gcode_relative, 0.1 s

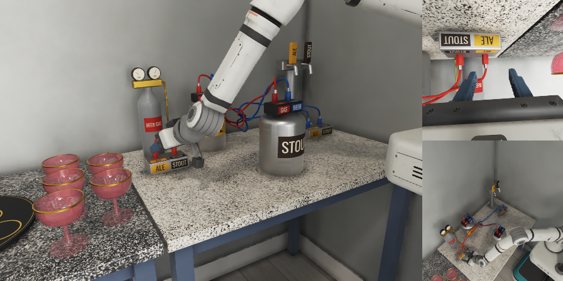R 564 575 103, 81 30 -50, -35 94 0, 56. Camera -240 733 375, 89 -34 -31, -37 -93 -4

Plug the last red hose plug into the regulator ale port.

G91 G1 X-7.7 Y4.0 Z3.5 A0.0 B0.0 C0.0 S60.4
